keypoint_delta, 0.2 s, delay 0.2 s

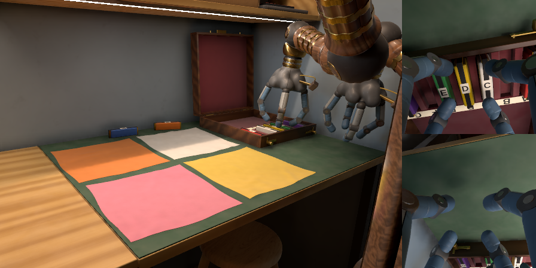R 454 250 950, -7 96 28, -95 -15 29, 60, tips 0 -40 179, 40 0 179, 0 40 179, -39 0 179. L 280 253 1081, -9 99 6, -28 3 -96, 65, tips 0 42 179, 42 0 178, 0 -42 178, -42 0 178. Base. Camera 324, 1 28 96, 100 -3 0

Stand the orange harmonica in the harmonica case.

R500500500t500500500i500500500m500500500r500500500 L465500461469498513508498511t500503500i504500500m500496500r496500500 B500500500
